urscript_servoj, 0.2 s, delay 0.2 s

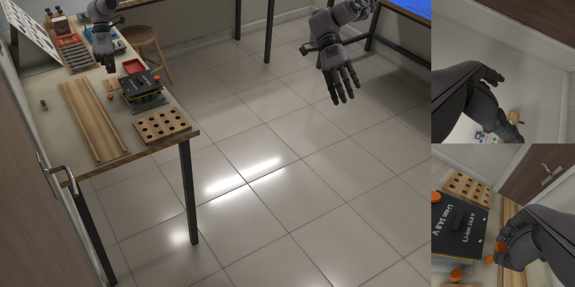R joints -26 54 87 88 -34 -55, 307 -530 941, 0 -1 -100, 88 48 0, 18, tips 14 29 124, 22 61 126, 5 62 125, -12 43 55, -28 40 51. L joints -10 20 122 159 57 -169, 480 332 1119, 34 53 -78, -92 2 -39, 96, tips 15 12 123, 26 -105 124, 5 -106 125, -16 -106 122, -40 -102 103. Torso joints 698. Base. Camera 1427 305 1778, -68 -25 -69, -32 95 -2
servoj([-0.4605, 0.9465, 1.5226, 1.5420, -0.5877, -0.9554]) # right
rq_move(208) # right
set_thumb([0.014, 0.029, 0.124]) # right
set_index([0.022, 0.061, 0.126]) # right
set_middle([0.005, 0.062, 0.125]) # right
set_ring([-0.012, 0.043, 0.055]) # right
set_little([-0.028, 0.040, 0.051]) # right
servoj([-0.1738, 0.3462, 2.1328, 2.7694, 0.9882, -2.9558]) # left
rq_move(0) # left
set_thumb([0.015, 0.012, 0.123]) # left
set_index([0.026, -0.105, 0.124]) # left
set_middle([0.005, -0.106, 0.125]) # left
set_ring([-0.016, -0.106, 0.122]) # left
set_little([-0.040, -0.102, 0.103]) # left
set_torso([0.698])
set_base([0.000, 0.000, 0.0000])

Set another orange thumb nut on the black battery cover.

servoj([-0.2081, 0.8733, 1.3432, 1.6148, -1.1277, -1.5791]) # right
rq_move(248) # right
set_thumb([0.017, 0.048, 0.118]) # right
set_index([0.021, 0.050, 0.123]) # right
set_middle([0.005, 0.053, 0.122]) # right
set_ring([-0.012, 0.042, 0.056]) # right
servoj([-0.1734, 0.3476, 2.1327, 2.7709, 0.9887, -2.9552]) # left
